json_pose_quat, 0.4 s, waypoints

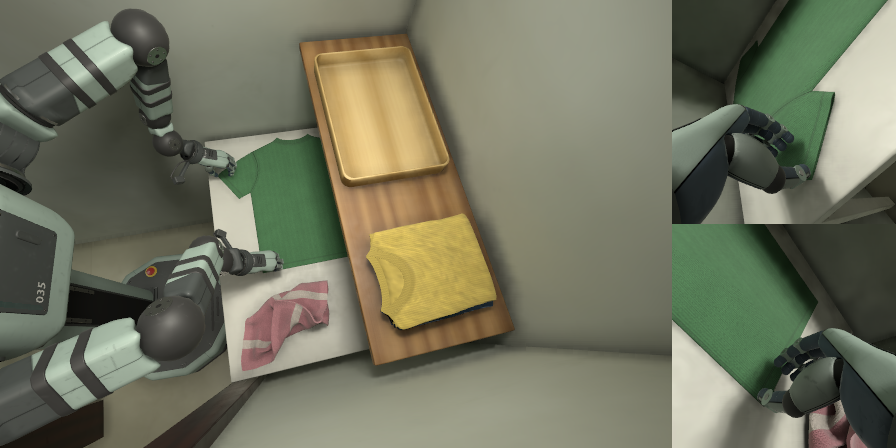R 466 44 34, 0 0 -100, 100 7 0, 29, tips 13 18 104, 18 60 105, 3 60 105, -10 61 102. L 355 343 34, -1 0 -100, -100 -6 1, 29, tips 13 -18 104, 18 -60 105, 3 -60 105, -10 -60 102. Base. Camera 545 -157 965, 14 30 -94, 98 -14 10
{"right": {"position": [0.466, 0.044, 0.034], "rotation": [0.000, 0.681, 0.733, -0.002], "gripper": 0.029, "thumb": [0.013, 0.018, 0.104], "index": [0.018, 0.060, 0.105], "middle": [0.003, 0.060, 0.105], "ring": [-0.010, 0.061, 0.102]}, "left": {"position": [0.355, 0.343, 0.034], "rotation": [0.001, 0.729, -0.684, -0.005], "gripper": 0.029, "thumb": [0.013, -0.018, 0.104], "index": [0.018, -0.060, 0.105], "middle": [0.003, -0.060, 0.105], "ring": [-0.010, -0.060, 0.102]}, "base": [0.000, 0.000, 0.000]}

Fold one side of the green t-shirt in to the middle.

{"right": {"position": [0.465, 0.046, 0.021], "gripper": 0.030, "middle": [0.003, 0.061, 0.105]}, "left": {"position": [0.356, 0.345, 0.021]}}
